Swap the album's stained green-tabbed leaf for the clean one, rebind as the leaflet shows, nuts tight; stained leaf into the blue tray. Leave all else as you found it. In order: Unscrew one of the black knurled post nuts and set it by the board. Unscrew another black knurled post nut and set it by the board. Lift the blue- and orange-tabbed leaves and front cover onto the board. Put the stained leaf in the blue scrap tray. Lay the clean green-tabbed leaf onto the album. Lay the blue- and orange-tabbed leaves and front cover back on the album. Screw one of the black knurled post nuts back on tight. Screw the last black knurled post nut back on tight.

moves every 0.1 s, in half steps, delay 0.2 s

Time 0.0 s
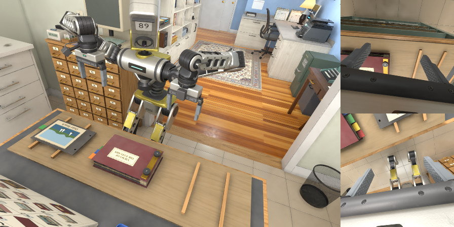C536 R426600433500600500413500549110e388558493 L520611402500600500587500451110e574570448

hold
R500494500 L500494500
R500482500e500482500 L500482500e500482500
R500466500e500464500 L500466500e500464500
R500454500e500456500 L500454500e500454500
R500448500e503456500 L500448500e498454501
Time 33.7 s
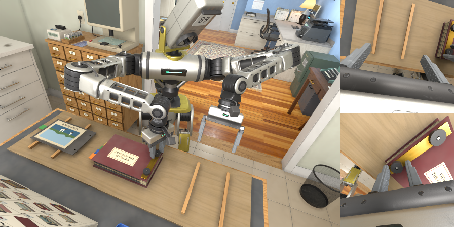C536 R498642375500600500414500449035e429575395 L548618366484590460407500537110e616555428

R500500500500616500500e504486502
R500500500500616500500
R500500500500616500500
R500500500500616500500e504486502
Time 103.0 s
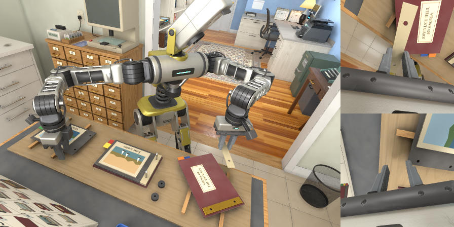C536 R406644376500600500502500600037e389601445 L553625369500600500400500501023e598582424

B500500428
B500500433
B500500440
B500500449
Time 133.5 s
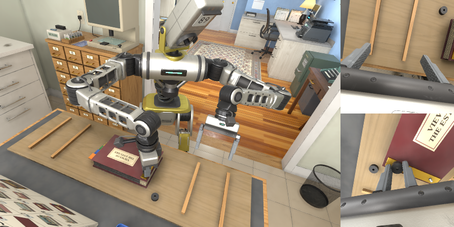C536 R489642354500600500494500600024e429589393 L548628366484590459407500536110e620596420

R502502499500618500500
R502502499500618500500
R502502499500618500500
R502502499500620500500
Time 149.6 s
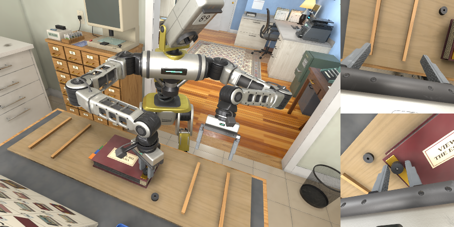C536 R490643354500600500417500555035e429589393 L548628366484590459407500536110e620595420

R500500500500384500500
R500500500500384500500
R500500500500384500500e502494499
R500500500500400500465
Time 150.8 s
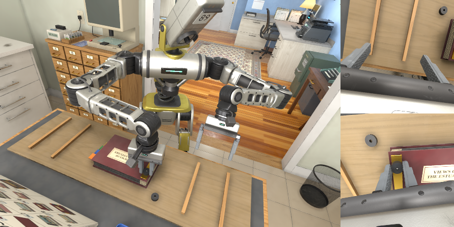C536 R490643354500600500409500541025e429589393 L548628366484590459407500536110e620594420

R500502500500618500500
R500502500500618500500
R500502500500616500500
R500502500500616500500
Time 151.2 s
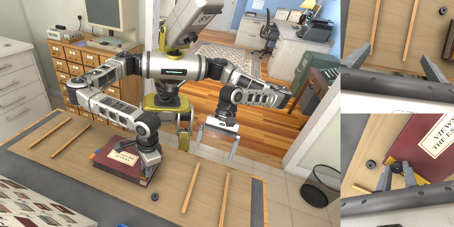C536 R490643354500600500474500596025e429589393 L548628366484590459407500536110e620594420

R500502500500616500500
R500502500500616500500
R500502500500616500500
R500502500500616500500
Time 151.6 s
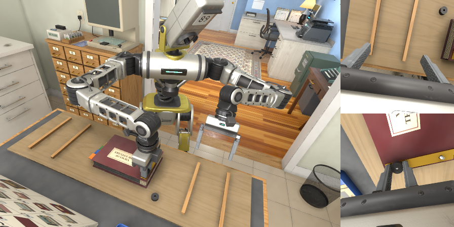C536 R490643354500600500557500582025e429589393 L548628366484590459407500536110e620594420

R500502500500618500500
R500502500500618500500e498494501
R500502500500616500500
R500502500500616500500
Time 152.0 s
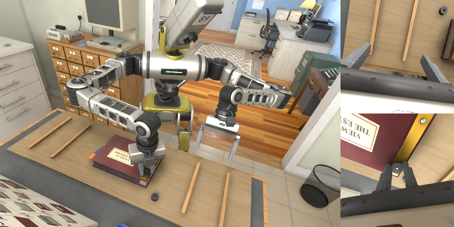C536 R490643354500600500600500509025e429588393 L548628366484590459407500536110e620594420

R500502500500616500500
R500502500500616500500
R499502498500618500500
R499502498500618500500
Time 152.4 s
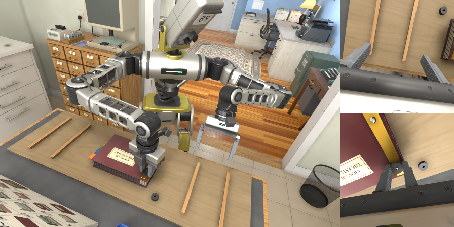C536 R490643354500600500571500429025e429588393 L548628366484590459407500536110e620594420

R500502500500616500500
R500502500500608500500
R500502500500568500500
R500502500500526500500
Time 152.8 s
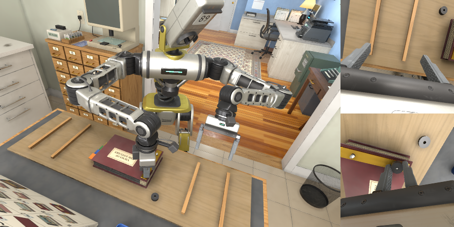C536 R490643354500600500494500400024e429589393 L548628366484590459407500536110e620594420

hold
hold
R500502500500502500511
hold
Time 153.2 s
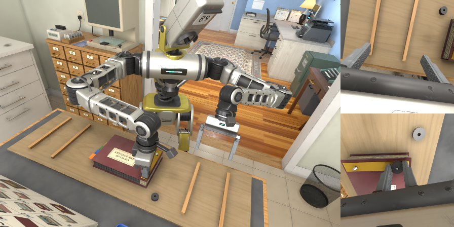C536 R490643354500600500483500401024e429589393 L548628366484590459407500536110e620594420

hold
hold
R500498500500492500500
R500498500500450500500
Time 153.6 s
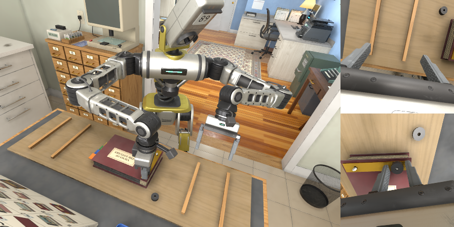C536 R490644354500600500482500402035e429589393 L548628366484590459407500536110e620594420

R500498500500406500500
R500500500500386500500
R500500500500382500500e498496501
R500500500500382500500
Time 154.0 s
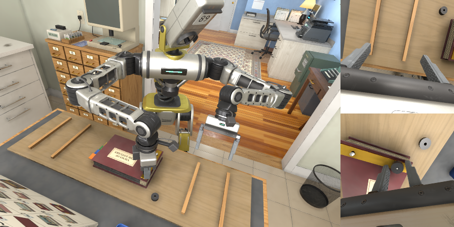C536 R490643354500600500539500408035e429589393 L548628366484590459407500536110e620594420

R500500500500382500500
R500500500500382500500
R502500499499382498500
R500500500499382498500
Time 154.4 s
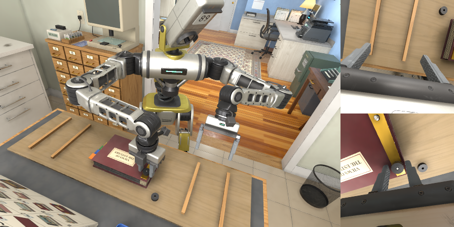C536 R490643354500600500596500473035e429589393 L548628366484590459407500536110e620594420

R500500500500382500500
R500500500500382500500
R500500500500382500500
R500500500500382500500
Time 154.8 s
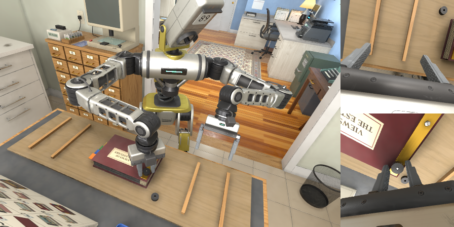C536 R490643354500600500582500558035e429589393 L548628366484590459407500536110e620594420

R500500500500398500465
R500500500500474500500
R500500500500558500500e499494498
R500500500500598500500 Le500506500
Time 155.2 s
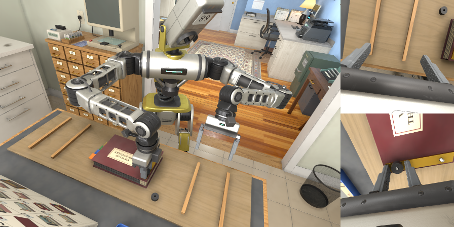C536 R490643354500600500534500594025e429589393 L548628366484590459407500536110e620594420

R500500500500604500500
R500500500500604500500
R500500500500606500500
R500500500500606500500
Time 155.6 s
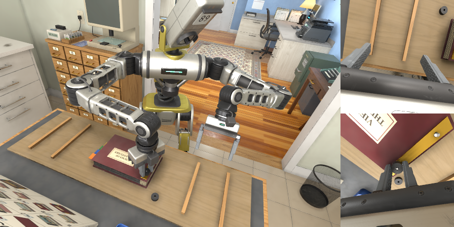C536 R490643354500600500589500546024e429589393 L548628366484590459407500536110e620595420

R500500500500606500500e503494500
R500500500500606500500
R500500500500606500500
R499500498500606500500
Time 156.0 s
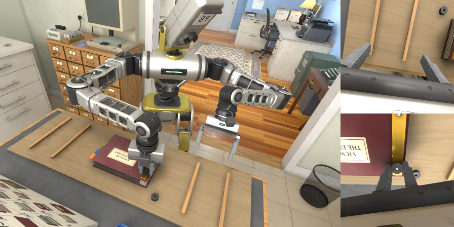C536 R490643354500600500595500470024e429588393 L548628366484590459407500536110e620595420

R499500498499606498500
R499500498500606500500
R500500500500606500500
R500500500500606500500
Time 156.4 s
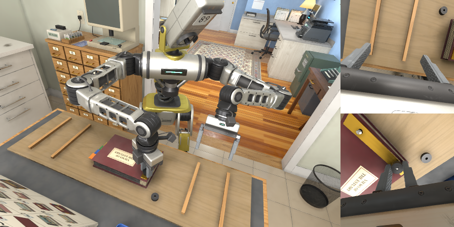C536 R490643354500600500547500411024e429588393 L548628366484590459407500536110e620595420

R500500500500600500500
R500500500500564500500
hold
R500500500500506500500
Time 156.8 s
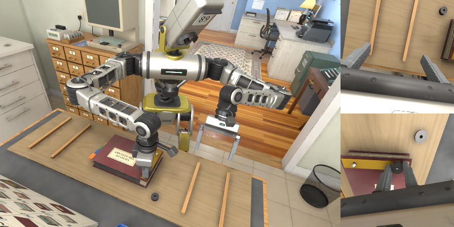C536 R490643354500600500484500401025e429589393 L548628366484590459407500536110e620595420

hold
hold
R500500500500500500510
R500500500500492500506
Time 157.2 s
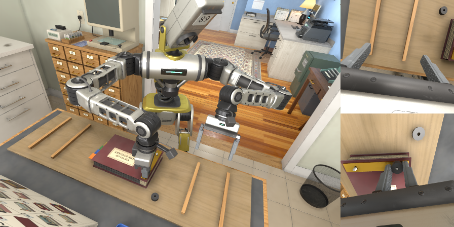C536 R490643354500600500481500402025e429589393 L548628366484590459407500536110e620595420

R500500500500452500500
R500500500500410500500
R500500500499390498500
R500500500499386498500e497496500
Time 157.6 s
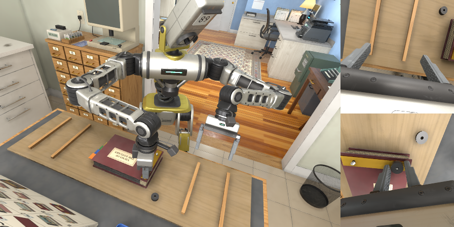C536 R490643354500600500516500401031e429589393 L548628366484590459407500536110e620595420

R500500500500386500500
R500500500498386501500
R500502500500384500500
R500500500500384500500
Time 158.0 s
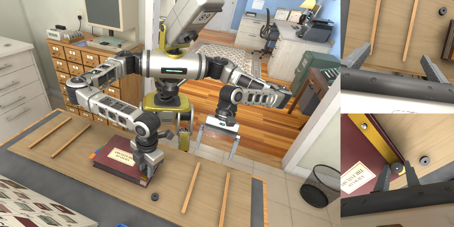C536 R490643354500600500585500448031e429588393 L548628366484590459407500536110e620594420

R500500500500386500500
R500498500500386500500
R500498500500384500500
R500500500500384500500
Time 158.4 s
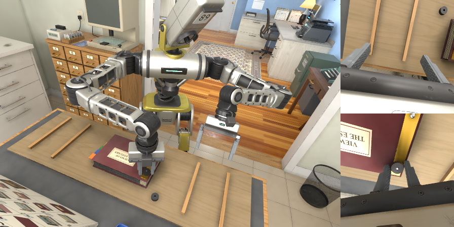C536 R489643354500600500595500532031e429589393 L548628366484590459407500536110e620594420

R500500500500386500500
R500500500500386500500
R500500500500384500500
R500500500500384500500
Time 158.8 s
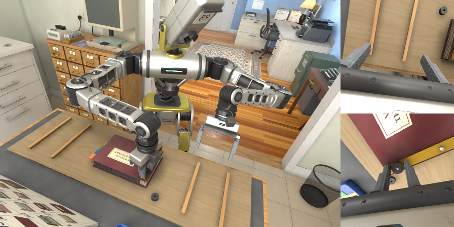C536 R489643354500600501537500593031e429589393 L548628366484590459407500536110e620594420

R500500500500386500500
R500500500500394500500
R500502500500432500500
R500504500
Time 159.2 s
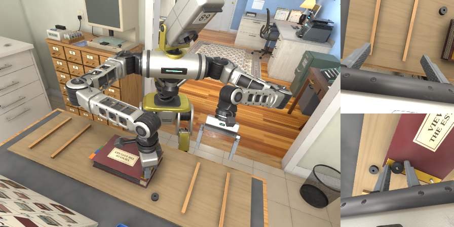C536 R489643354500600500455500589031e429589393 L548628366484590459407500536110e620594420

R500506500
R500508500
R500508500500500500500
R500508500500500500469
hold
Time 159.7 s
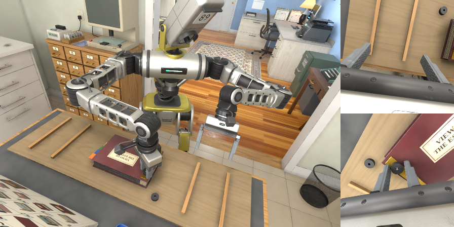C536 R489644354500600500446500584031e429589393 L548628366484590459407500536110e620594420

hold
hold
R500508500500508500500
R500508500500542500500
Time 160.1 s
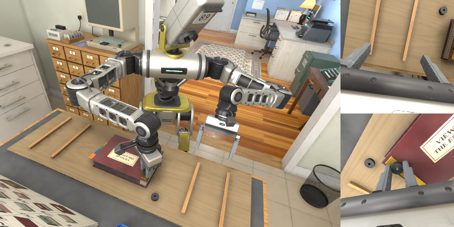C536 R490644354500600500445500584025e429590393 L548628366484590459407500536110e620594420

R500508500500580500500
R500508500500600500500e497498500
R500508500500604500500e500496500
R500508500500604500500
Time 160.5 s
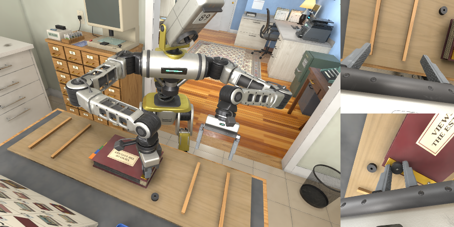C536 R490644354500600500481500598025e429589393 L548628366484590459407500536110e620595420

R500508500500604500500
R500508500500604500500
R502508499500604500500
R502506499499604498500
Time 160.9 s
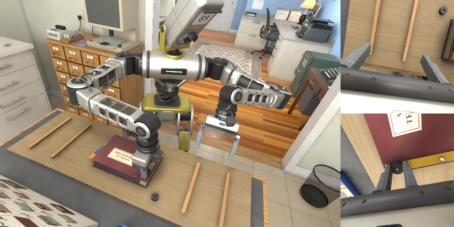C536 R489644354500600501552500585025e429589393 L548628366484590459407500536110e620595420

R500508500500604500500
R502508499500606500500
R500508497500600500510
R499508498500562500504
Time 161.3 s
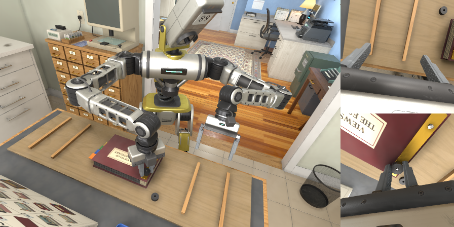C536 R490644354500600500596500527026e429589393 L548628366484590459407500536110e620595420

R497506500501524502500
hold
R500498500500502500506
R500494500
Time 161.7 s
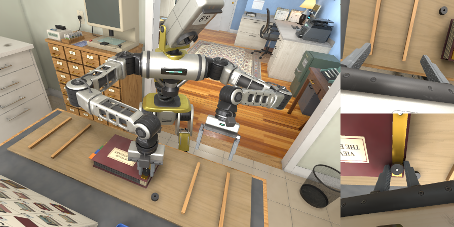C536 R490645354500600500599500489029e429590393 L548628366484590459407500536110e620595420

R500488500
hold
hold
R500500500
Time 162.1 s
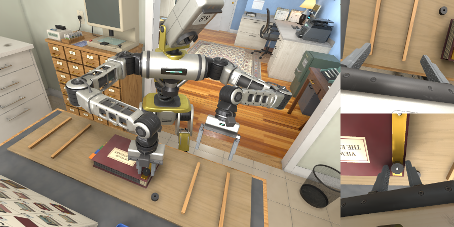C536 R490643354500600500599500489035e429589393 L548628366484590459407500536110e620595420

hold
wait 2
R502492499500482500500
R502482496500462500500
R504480492499438498500
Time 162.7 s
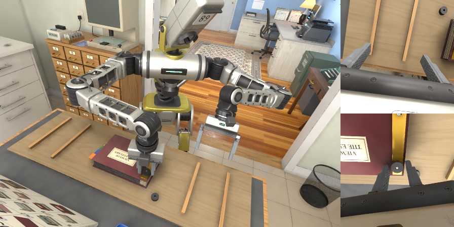C536 R490642354500600500600500494035e429589393 L548628366484590459407500536110e620595420

R507484489499418498503
R509488485500408500500
R509490482498402501500
R510494481498400501500
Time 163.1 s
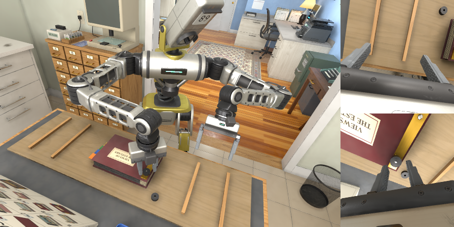C536 R491639352501600500587499549038e431587393 L548628366484590459407500536110e620595420

R510496481500402500500
R510498481500402500500
R509498482500400500500
R510500484500400500500
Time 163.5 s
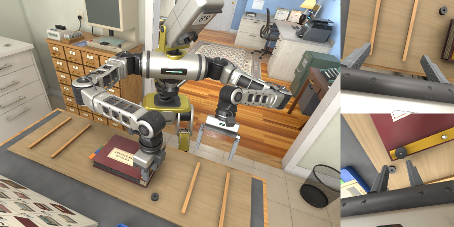C536 R493638348500600500531500595038e436587391 L548628366484590459407500536110e620595420

R512502483500400500500
R510504481499400498500
R509504482499402498500
R509506482500402500500
